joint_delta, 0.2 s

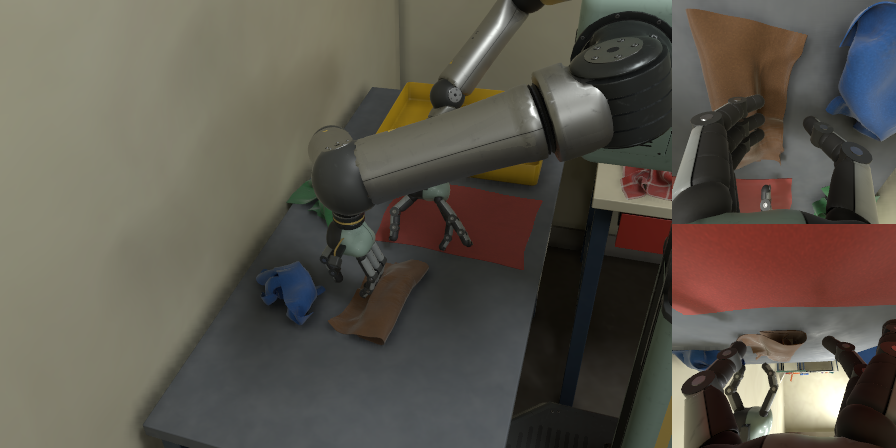R joints 58 49 -106 100 -23 5 -52, 410 -85 42, 1 67 -74, -100 -1 -2, 90, tips 0 -55 145, 23 103 129, 0 53 147, -23 103 129. L joints 72 21 -104 84 -68 -15 -31, 496 90 56, 1 0 -100, 100 -6 1, 45, tips 0 32 145, 23 -31 147, 0 -30 147, -23 -31 147. Torso joints 871. Base. Camera 96 1051 998, 32 -72 -61, -93 -35 -7

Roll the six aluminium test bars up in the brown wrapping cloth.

R500500500500500500500501t500500500i500500500m500500500r500500500 L505521503529493497507501t500500499i500501500m500500500r500501500 B500500500
